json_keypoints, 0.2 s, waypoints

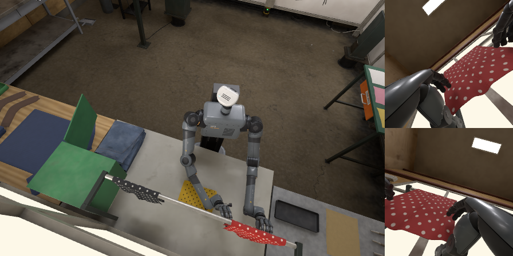R 701 50 1076, 94 15 32, -31 -5 95, 71, tips 17 3 123, 28 90 125, 6 91 124, -16 90 121. L 747 243 1068, 93 -22 31, 30 -8 -95, 71, tips 17 -3 124, 28 -90 125, 6 -90 125, -17 -91 121. Base. Camera 821 -205 2290, -52 0 -86, -9 100 5
{"right": {"points": [588.7, 31.8, 1038.3, 715.3, 52.4, 1033.0, 686.7, 48.1, 1119.6], "thumb": [17.0, 2.7, 123.4], "index": [27.5, 90.5, 124.8], "middle": [5.6, 90.7, 124.2], "ring": [-16.5, 90.2, 121.3]}, "left": {"points": [636.2, 268.7, 1030.7, 760.9, 239.1, 1024.7, 733.5, 246.3, 1111.3], "thumb": [16.9, -2.7, 123.6], "index": [27.6, -90.4, 124.5], "middle": [5.6, -90.4, 124.7], "ring": [-16.5, -90.7, 120.9]}, "base": [0.0, 0.0, 0.000]}

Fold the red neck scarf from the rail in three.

{"right": {"points": [600.2, 37.8, 1035.5, 727.5, 52.9, 1032.5, 697.6, 49.4, 1118.2], "thumb": [16.9, 3.1, 123.4], "index": [27.6, 90.2, 124.8], "middle": [5.6, 90.5, 124.2], "ring": [-16.5, 90.0, 121.3]}, "left": {"points": [650.5, 266.8, 1028.3, 775.3, 237.1, 1024.0, 747.1, 244.7, 1109.9], "thumb": [17.0, -2.4, 123.5], "index": [27.3, -90.7, 124.4], "middle": [5.6, -90.2, 124.7], "ring": [-16.6, -90.5, 120.9]}}
